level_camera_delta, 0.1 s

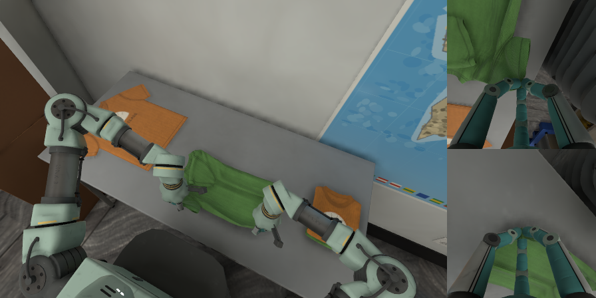R 157 836 199, -5 99 -11, -95 -2 30, 2, tips 0 -8 148, 9 5 148, -7 6 147. L -136 781 271, -4 100 -7, 40 -5 -92, 2, tips 0 8 148, 7 -5 147, -8 -5 148. Base. Camera 888, 2 85 53, 100 -3 0

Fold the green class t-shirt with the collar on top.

R504492509491500504527t500526483i469482474m529482476 L510482520495500502530t500473482i470518475m531518474 B500500500
